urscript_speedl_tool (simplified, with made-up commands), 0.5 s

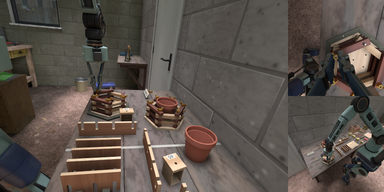R -205 234 638, 0 100 0, 87 0 50, 11. Base. Camera 334, 3 38 92, 100 -8 0

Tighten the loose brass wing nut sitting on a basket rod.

speedl(in_tool([0.000, -0.001, 0.000, 0.01, -0.01, 2.02]), a=5)
rq_move(242)
set_base([0.000, 0.000, 0.000])
